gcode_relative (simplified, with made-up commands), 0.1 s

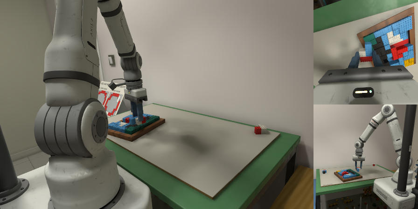R 387 240 94, 0 -1 -100, 16 99 -1, 37. Base. Camera -61 -403 363, 63 73 -27, 74 -67 -8

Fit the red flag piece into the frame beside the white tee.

G91 G1 X0.2 Y22.8 Z-0.1 A0.0 B0.0 C2.8 S27.3
